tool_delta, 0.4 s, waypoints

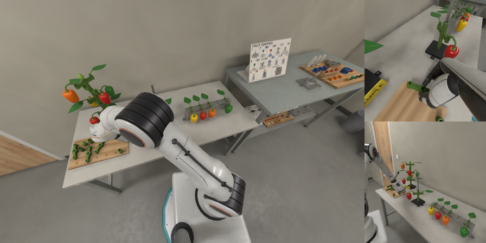R -388 734 437, -47 85 21, 82 33 47, 10, tips 21 45 176, 22 88 178, 10 64 89, -14 60 80, -31 59 73. Base. Camera 801, 0 80 60, 100 0 0

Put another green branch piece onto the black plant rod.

R517508446499494494490t501512497i502488497m500500500r499502499l501500500 B500500500
